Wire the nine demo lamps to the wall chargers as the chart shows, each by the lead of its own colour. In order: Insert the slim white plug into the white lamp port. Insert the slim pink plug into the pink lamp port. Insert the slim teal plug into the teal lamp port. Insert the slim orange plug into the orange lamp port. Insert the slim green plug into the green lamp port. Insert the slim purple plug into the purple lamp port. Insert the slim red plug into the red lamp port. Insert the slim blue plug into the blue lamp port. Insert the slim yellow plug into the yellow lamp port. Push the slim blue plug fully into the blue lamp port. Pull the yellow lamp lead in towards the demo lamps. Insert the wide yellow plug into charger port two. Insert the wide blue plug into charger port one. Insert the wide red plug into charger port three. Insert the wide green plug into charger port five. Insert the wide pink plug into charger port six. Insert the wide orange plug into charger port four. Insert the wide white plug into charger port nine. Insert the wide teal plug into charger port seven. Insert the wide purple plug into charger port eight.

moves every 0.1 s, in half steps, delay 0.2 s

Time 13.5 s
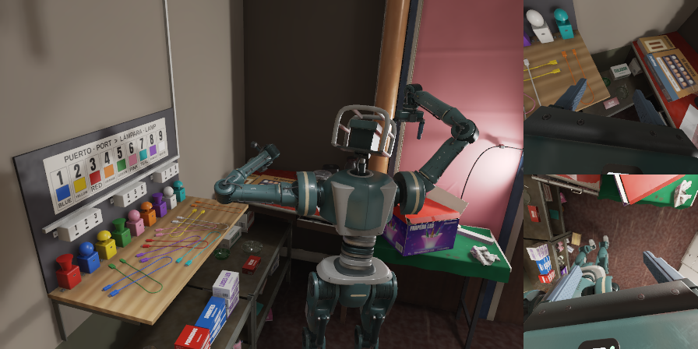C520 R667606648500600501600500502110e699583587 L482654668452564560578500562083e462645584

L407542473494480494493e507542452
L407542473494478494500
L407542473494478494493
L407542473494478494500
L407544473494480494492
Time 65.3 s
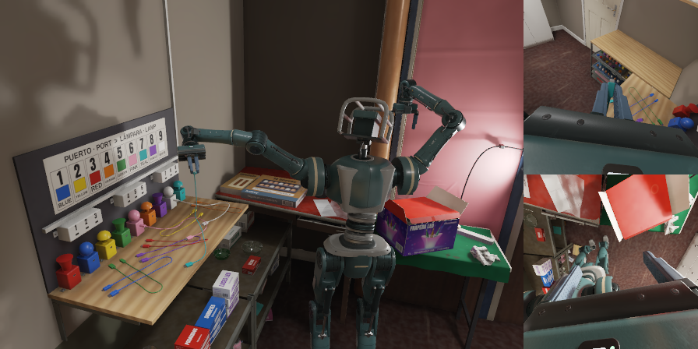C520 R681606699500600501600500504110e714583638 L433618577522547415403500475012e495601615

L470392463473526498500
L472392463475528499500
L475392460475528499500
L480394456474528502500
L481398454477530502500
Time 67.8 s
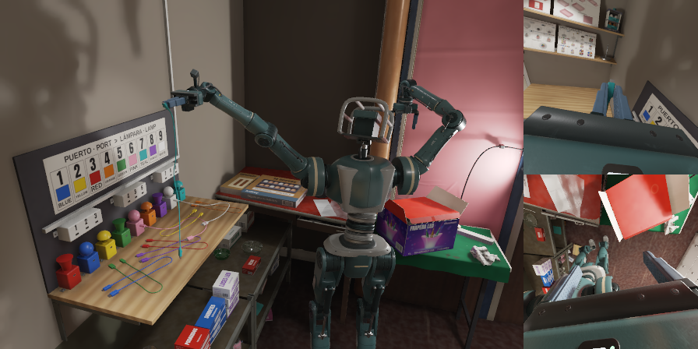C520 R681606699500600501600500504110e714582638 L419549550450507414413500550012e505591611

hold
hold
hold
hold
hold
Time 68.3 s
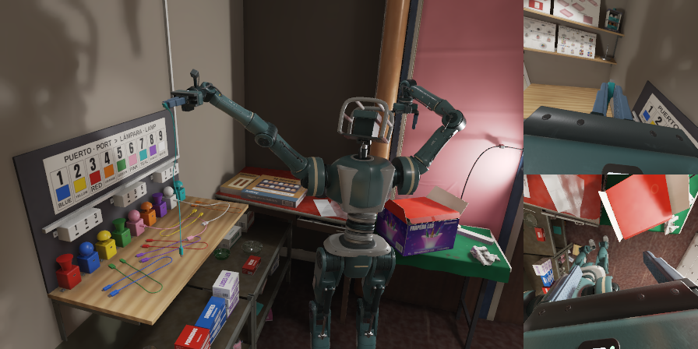C520 R681606699500600501600500504110e714582638 L419549550450507413413500550012e505591611

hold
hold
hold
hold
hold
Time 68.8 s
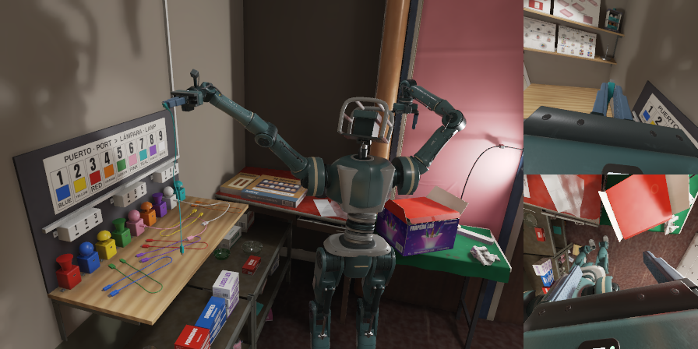C520 R681606699500600501600500504110e714582638 L419549550450507413413500550012e505591611

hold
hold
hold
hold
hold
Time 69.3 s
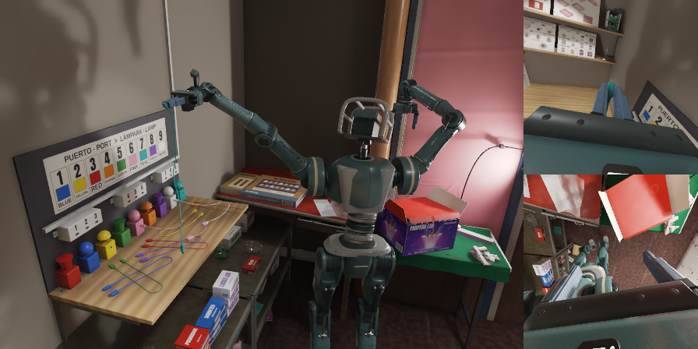C520 R681606699500600501600500504110e714582638 L419549550450507413413500550012e504591611

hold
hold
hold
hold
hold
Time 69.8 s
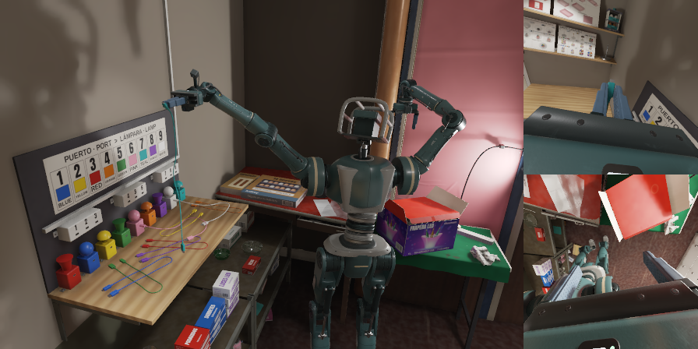C520 R681606699500600501600500504110e714582638 L419549550450507413413500550012e504591611

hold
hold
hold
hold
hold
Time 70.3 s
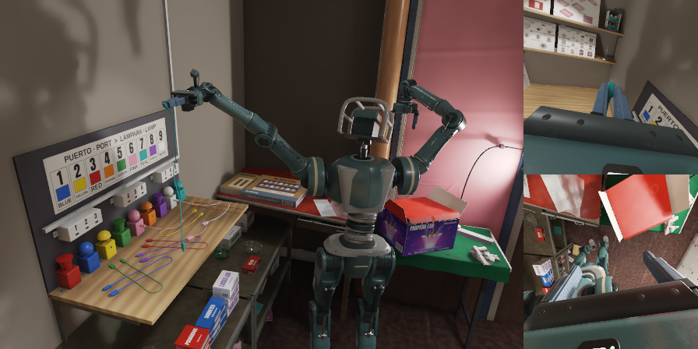C520 R681606699500600501600500504110e714582638 L419549550450507413413500550012e504591611

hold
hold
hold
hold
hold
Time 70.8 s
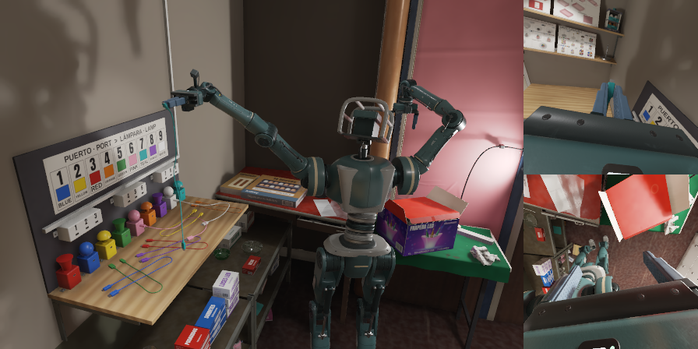C520 R681606699500600501600500504110e714582638 L419549550450507413413500550012e504591611

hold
L501502507500504500500
L501506516501508499500e532484470
L504504518501508499500e522502454
L505500528500512500500e511522437
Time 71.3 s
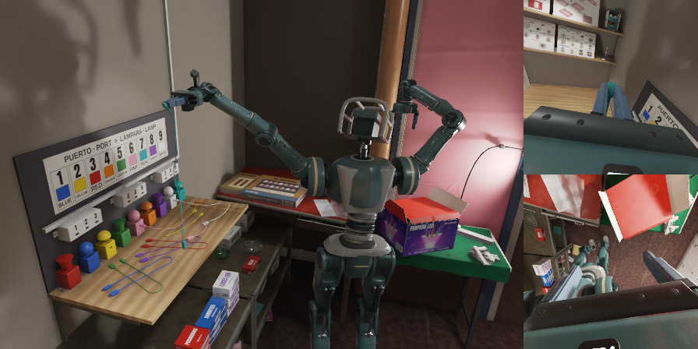C520 R681606699500600501600500504110e714582638 L419550551449507414414500551012e506590609

L509494538499516501500e510528432
L515492544500518503500e511528442
L517494547500518503500e508524456
L515500553500520500500e505526462
L513504557499522499500e498530466
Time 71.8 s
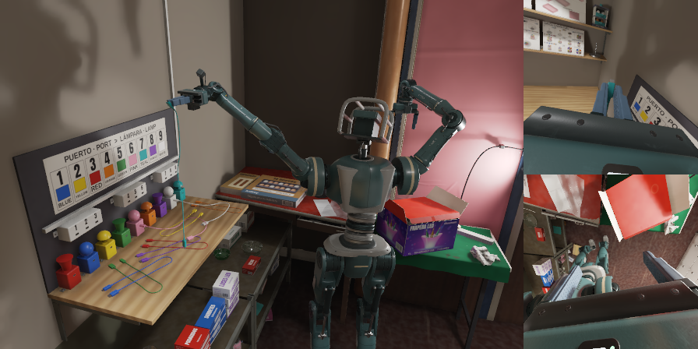C520 R681605698500600501600500504110e714582638 L421550559439507421421500561012e511594594

L514506567500526500500e491536470
L517506578501532499500e483540477
L519506589501536499500e475544485
L522508595499538499500e463548496
L522510598499538499500e465542504
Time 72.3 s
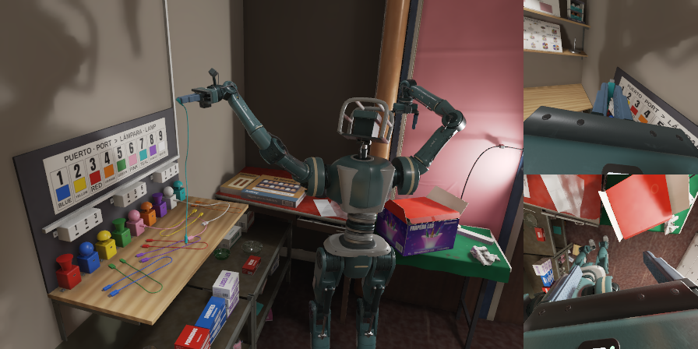C520 R681606698500600501600500504110e714583638 L426550576423507437437499578012e510603585

L522510598501540499500
L521510594501538499500
L519508587499534499500
L516508574499528499500
L513508560499524499500
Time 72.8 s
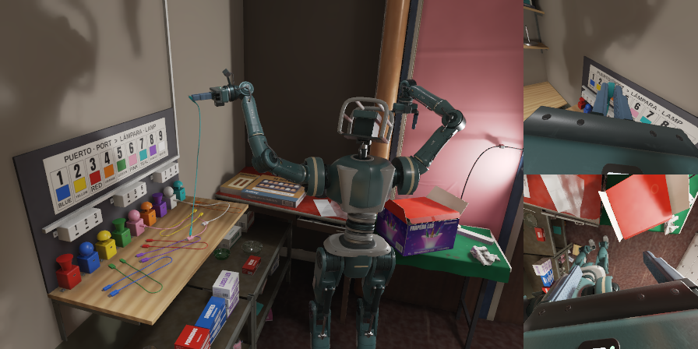C520 R681606699500600501600500504110e714582638 L433551601406507467467499594012e503612585

L510510551500522500500
L512508547500520500500
L512506547501518499500
L512506544501516499500
L511504534500514500500e499502501
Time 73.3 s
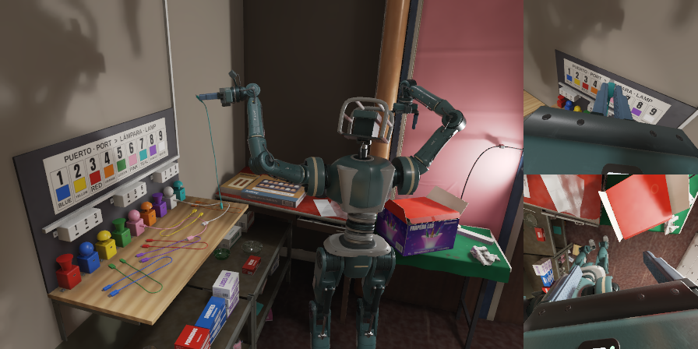C520 R681606698500600501600500504110e714583638 L436554617401506489489500599012e500615587

L505504523500510500500
L504514516500506500500
L503530514
L503538511
L503534509
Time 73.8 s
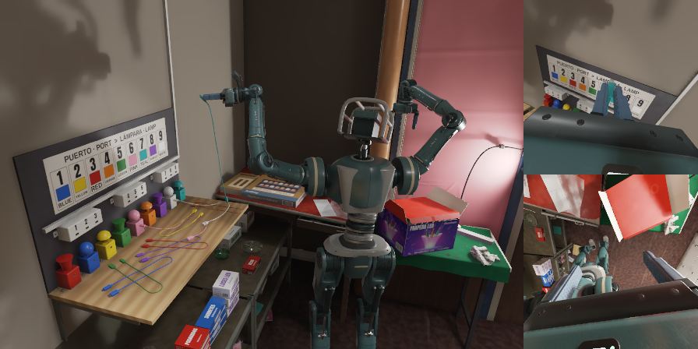C520 R681606698500600501600500504110e714583638 L439555626400507500500500600012e499616588

L501528507
L501524507
L501520504
L501518504
L500518506
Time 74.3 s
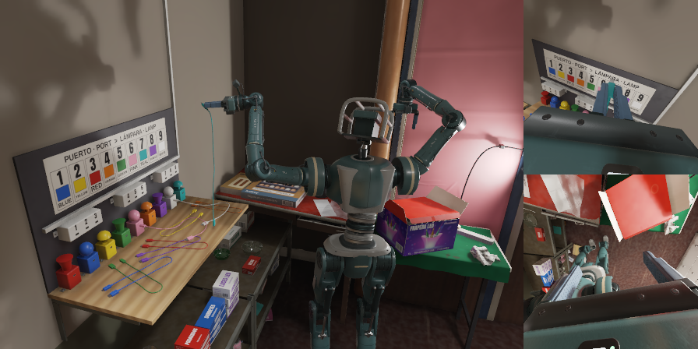C520 R681606699500600501600500504110e714583638 L439564628400507500500499600012e496623587

L500518506
L501518504
L503518506
L501514504
hold
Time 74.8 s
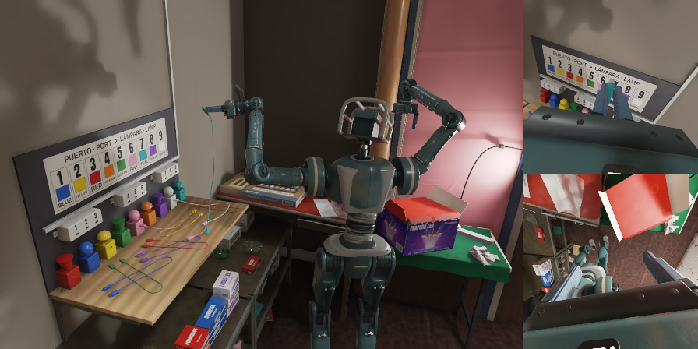C520 R681606699500600501600500504110e714583638 L439569629400507500500500600012e495627587

hold
hold
hold
hold
L504524521499506493500
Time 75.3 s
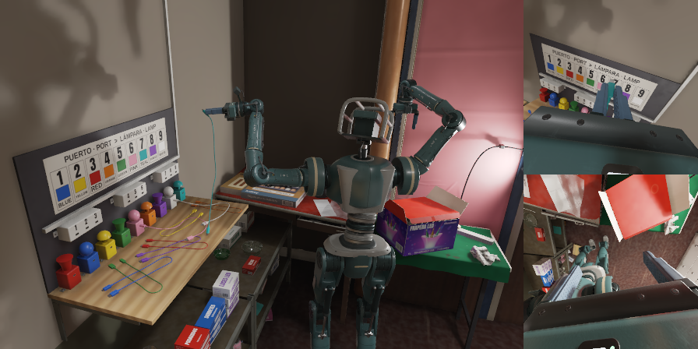C520 R681606699500600501600500504110e714583638 L440571630400507500500499600012e495628587

L508552545499514487500
L509572567499518482500e484524512
L511582575498520477500e483524517
L513586579496522476500e481526521
L513586579495524477500e483528519
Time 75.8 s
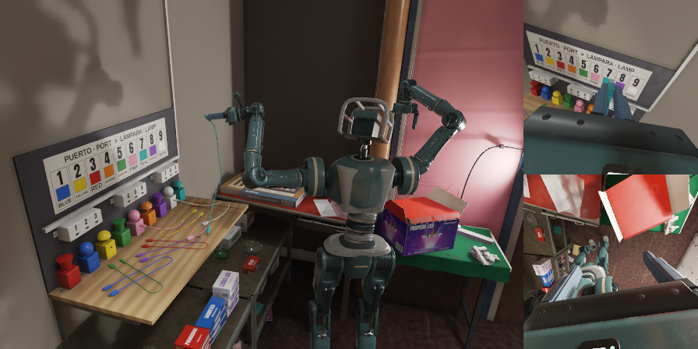C520 R681606699500600501600500504110e714582638 L441580639402515508508500600012e492631588

L511586578495522477500
L513586577496522479500
L513586577495518480500
L511584575493512481500
L501588568492506480500
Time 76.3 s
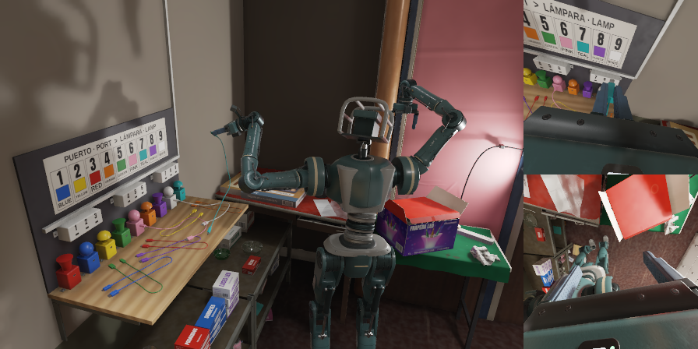C520 R681606699500600501600500504110e714582638 L444604660410535527529500596012e488638593

L489594555493502479500
L474598539492500477500
L461600526492502477500
L456600520492502477500
L456600520492500480500
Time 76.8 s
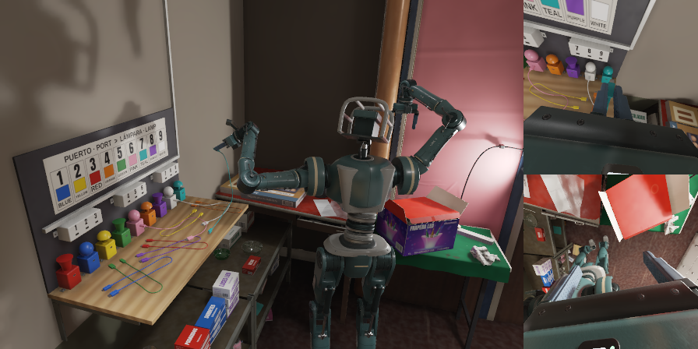C520 R681606699500600501600500504110e714582638 L442629676421554528534500594012e486640598

L457600522492500480500
L457600522491500479500
L457598522492500477500e487510529
L456598520493500479500
L450596520495500483500
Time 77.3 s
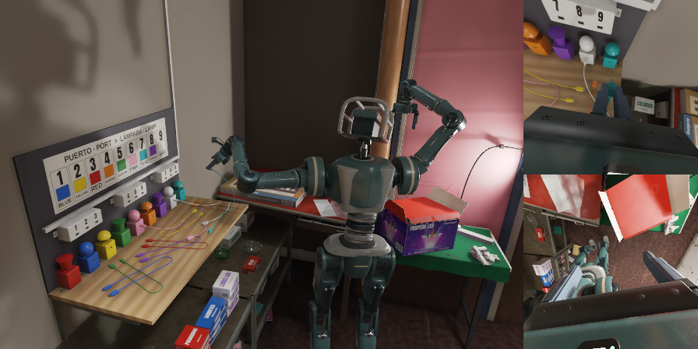C520 R681606699500600501600500504110e714582638 L430656682433571524534500594012e485640600

L444590520496500490500
L439586523497500494500
L436582523
L435570521
L437554521501498504500
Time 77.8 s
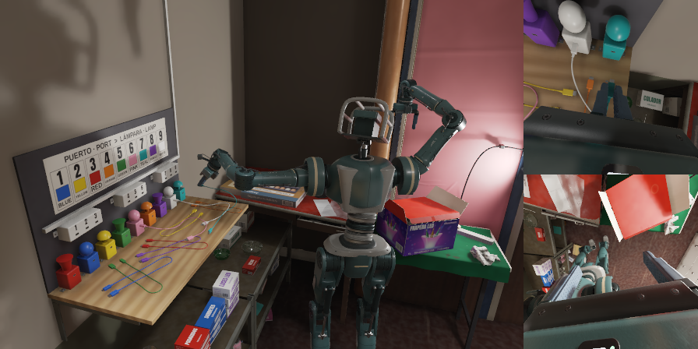C520 R681606699500600501600500504110e714582638 L416682688444580520534500594012e481642611

L449534519501496504500
L463518513500496503500
L479506507
L491500503500498500500
hold
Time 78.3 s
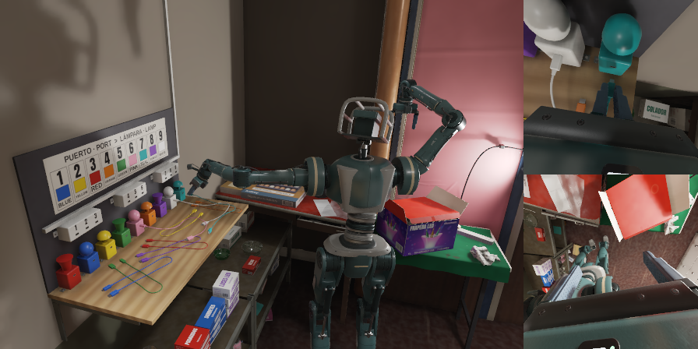C520 R681606699500600501600500504110e714582638 L401695692443580519531500595012e478644623

hold
hold
hold
hold
hold
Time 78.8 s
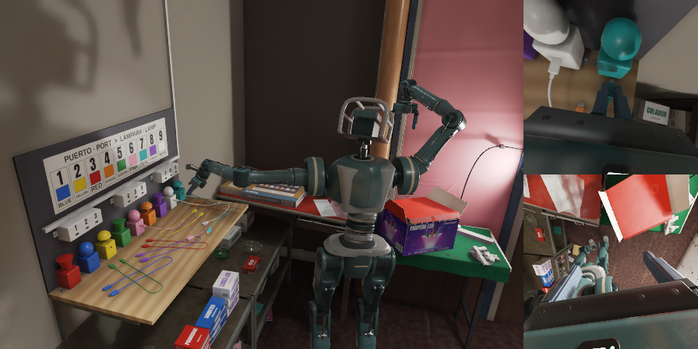C520 R681606699500600501600500504110e714582638 L400695693442580518531500595012e478645625

hold
hold
hold
hold
hold
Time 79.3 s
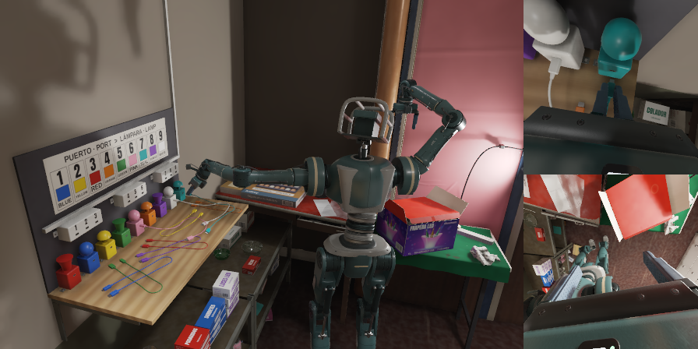C520 R681606699500600501600500504110e714582638 L400695693442580518531500595012e478645625

L492496500
L483492500
L483494502
L490498504
L491500503
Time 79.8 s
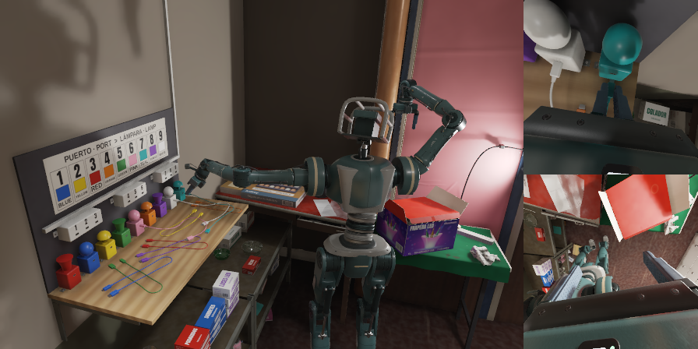C520 R681606699500600501600500504110e714582638 L398694692442580518530500595012e478645626

L491502503501500501500
L491504503
L489504503
L486504505
L483506505
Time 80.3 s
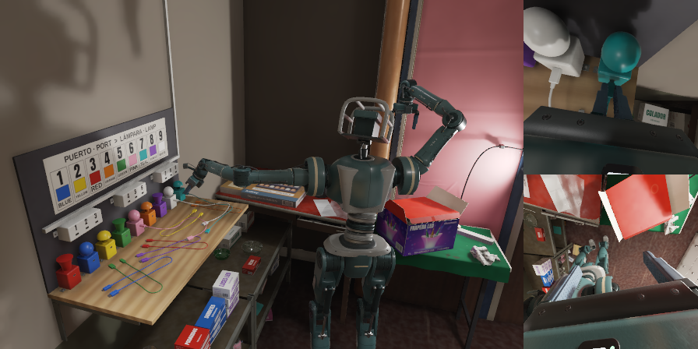C520 R682606698500600501600500504110e714582638 L396694693442579519530500595012e478645628

L481506507
L480506505
hold
hold
hold
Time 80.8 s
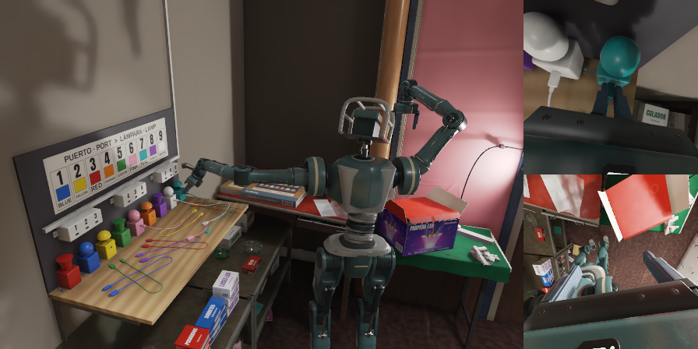C520 R682606698500600501600500504110e714582638 L394694694443580518530500595012e478646631

L496504501
L504502499
L506502497
hold
hold
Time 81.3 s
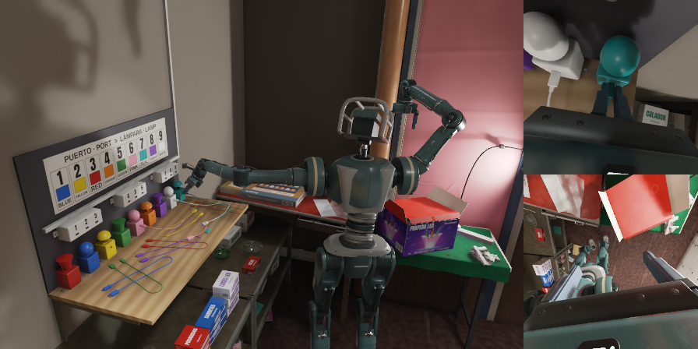C520 R681606699500600501600500504110e714582638 L395694694442579519530500595012e478646629

hold
L504502499499500499518
hold
hold
hold
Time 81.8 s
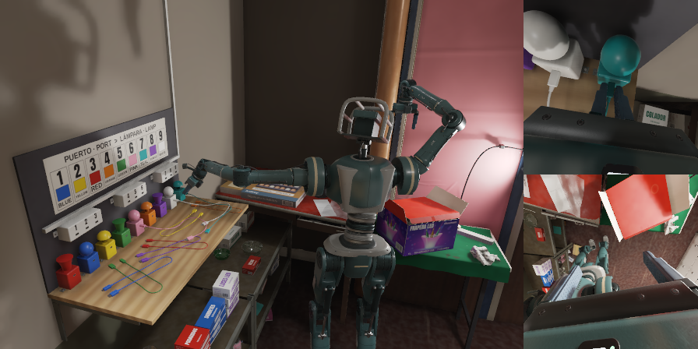C520 R681606699500600501600500504110e714582638 L395694694442579519531500595019e478646629

L500500500
hold
hold
L513482496
L529464489
L547460483
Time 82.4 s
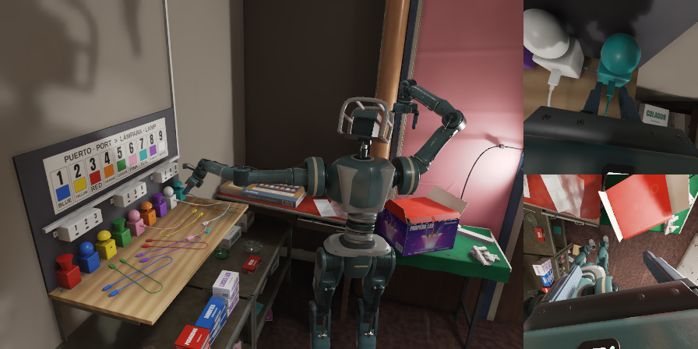C520 R681606699500600501600500504110e714582638 L395694693442579519531500595030e478646629

L558468480
L558482480e507496449
L551496481
L531502489
hold
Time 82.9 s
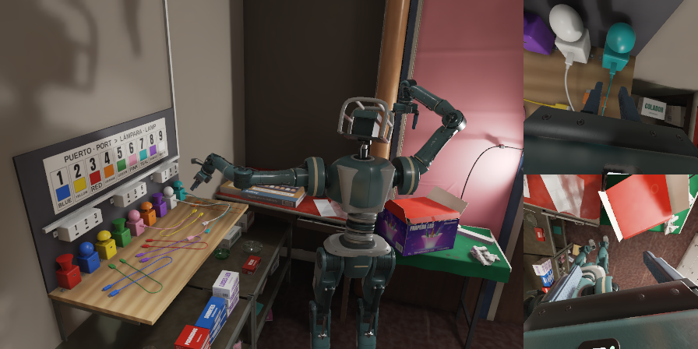C520 R681606699500600501600500504110e714582638 L409686689442579519531500595030e479643616

hold
hold
B498500500
B490501500
L501500499 B475502500
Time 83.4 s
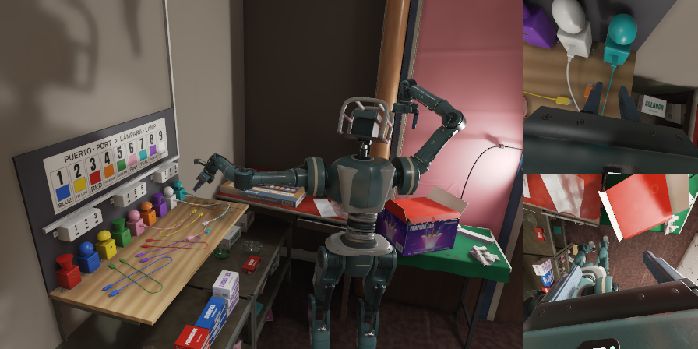C520 R681606699500600501600500504110e714583638 L412686688442579519531500595030e480643613

B462503500
B456503500
B460503500
B473502500
B488502500
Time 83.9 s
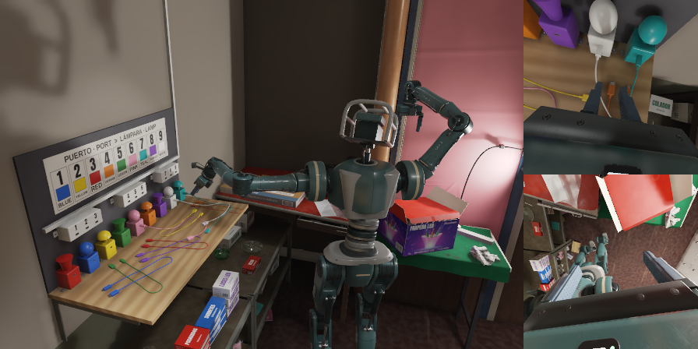C520 R681605681500600501600500504110e714583624 L411686671442579519530500595030e480643598

B489506500
B477512500
B464518500
B458521500
B461519500
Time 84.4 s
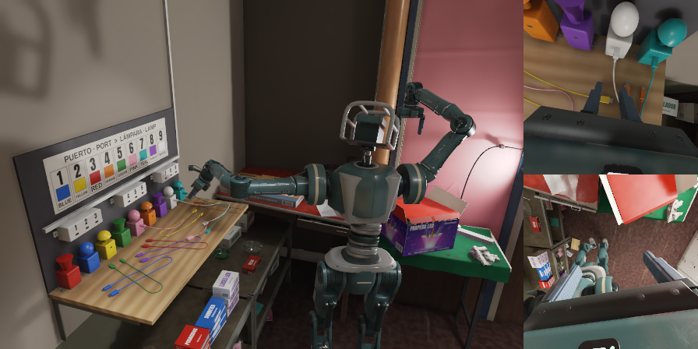C520 R678606672500600500600500503110e711583612 L408686661442579518531500595030e477643587

B472514500
B487507500
B493505500
B488511501
B477520501
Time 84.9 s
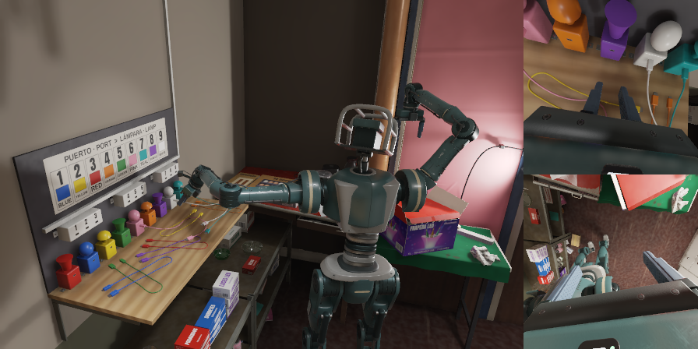C520 R670605654500600502600500504110e703583595 L400686644442579519531500595030e469643569

B469527500
B466528500
B470525500
B478519500
B489510500
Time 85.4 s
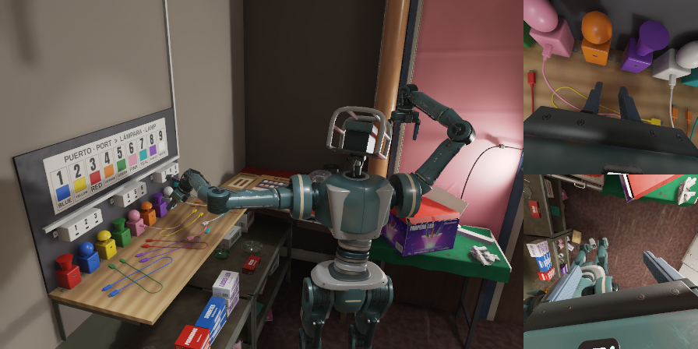C520 R660605642500600501600500504110e693583583 L390686631442579519530500595030e459643557

hold
hold
hold
hold
hold
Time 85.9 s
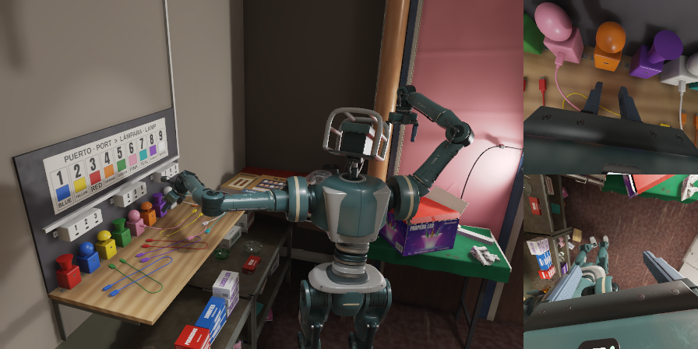C520 R655606637500600501600500504110e688583576 L386686626442579519531500595030e454643550

hold
hold
hold
hold
L514504529
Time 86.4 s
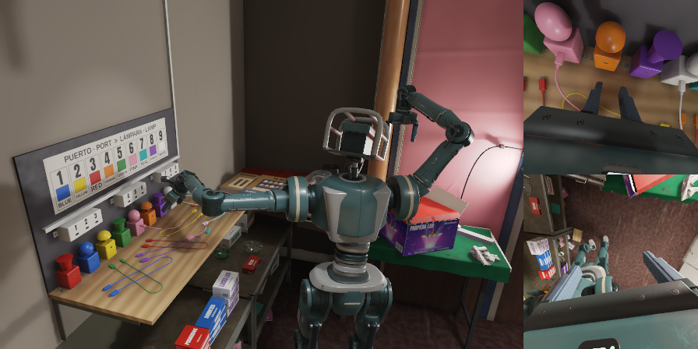C520 R655606637500600501600500504110e688583577 L386686626442579519530500595030e454643551

L530508560
L544510586499502499500
L548510596
L550512601499502499500
L550512601
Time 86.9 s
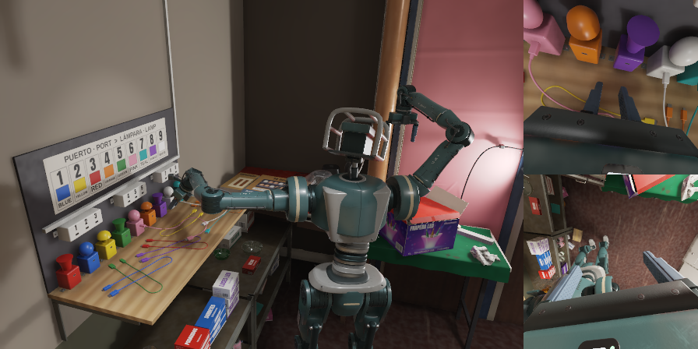C520 R655606637500600501600500504110e688583577 L392688639443580519531500595030e453644558

L552512600500502497500
L550514599
L549512597
L545510590
L535508569500502500500e519506565
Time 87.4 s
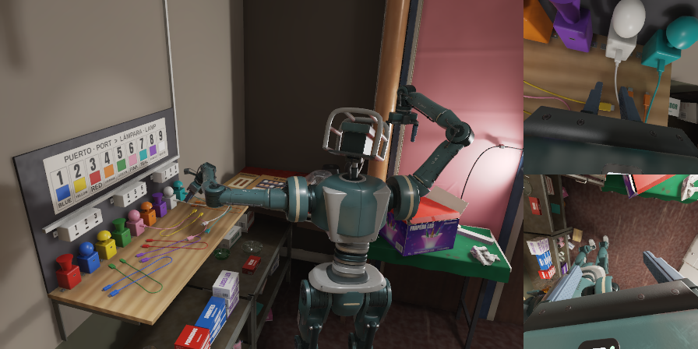C520 R655606637500600501600500504110e688583577 L405691667445581519532500595030e453648581

L523506544e513500543
L509502521e507498521
hold
L500498500
hold
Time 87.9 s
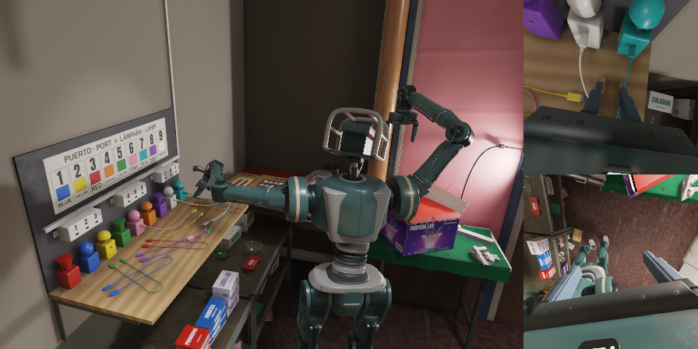C520 R655606637500600501600500504110e688583577 L412693680445581519533500594030e457650596

hold
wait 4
L493514498500498500494
L487528498500496500500
L490536498500496500500
L497534503
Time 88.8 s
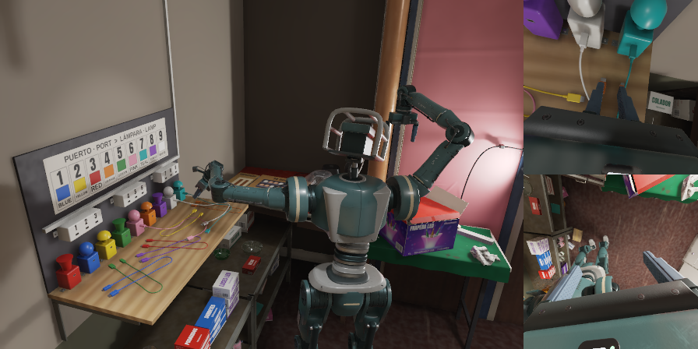C520 R655606637500600501600500504110e688583577 L411695680445581519532500595024e457650596

L503524511
L508512523
L512506530
L511502531
L509502524
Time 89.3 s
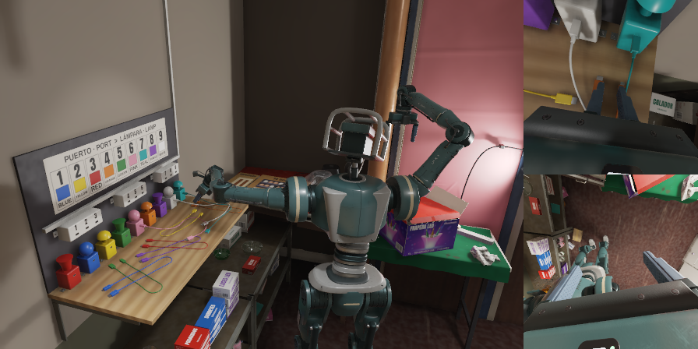C520 R655606637500600501600500504110e688583577 L411701683444581518531500595024e458653600

L505504514
L501510507
L500514503
L501514501
L501512499
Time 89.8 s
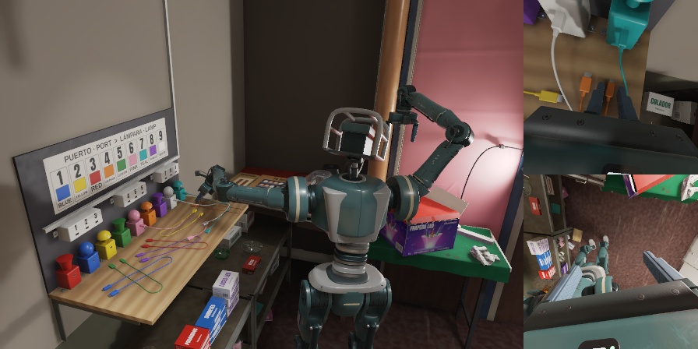C520 R655606637500600501600500504110e688583577 L413703688444581518531500595024e461654605

hold
hold
hold
L499500501500500500476
hold
hold
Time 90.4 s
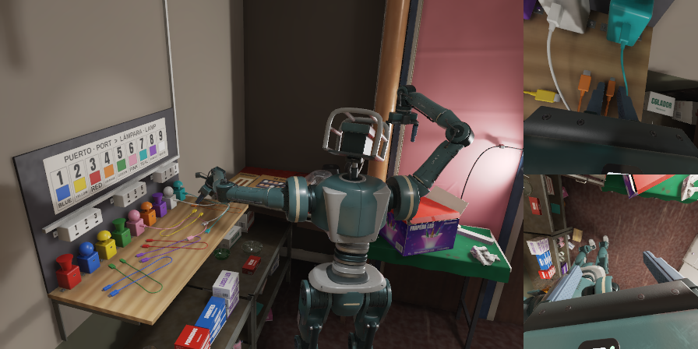C520 R655606637500600501600500504110e688583577 L413705688444581518531500595024e461655605

hold
hold
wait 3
L500472500
L501442499
L503416500
